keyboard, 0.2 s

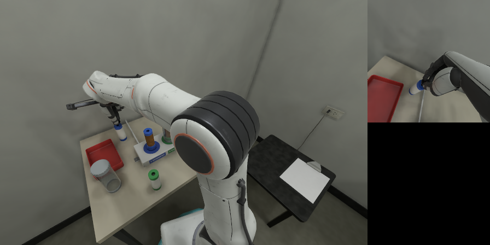R -349 461 535, -3 100 7, -44 -8 89, 4, tips 21 54 176, 33 78 178, 8 80 178, -14 61 80, -31 59 72. Camera 609, 0 67 74, 100 0 0

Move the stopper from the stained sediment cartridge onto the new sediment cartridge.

> f6 x4
